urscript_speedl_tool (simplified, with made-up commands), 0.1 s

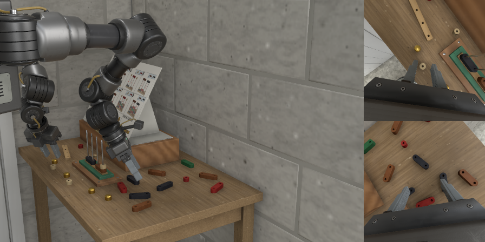R -143 525 1328, 46 88 7, 16 0 -99, 79. L -460 532 1516, 14 88 44, 95 0 -30, 34. Camera 589, 0 26 96, 100 1 0

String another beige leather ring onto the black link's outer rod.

right: speedl(in_tool([0.182, 0.011, 0.094, -0.28, -0.02, 0.58]), a=5)
right: rq_move(71)
left: speedl(in_tool([0.000, 0.000, 0.000, 0.00, 0.00, 0.00]), a=5)
left: rq_move(177)
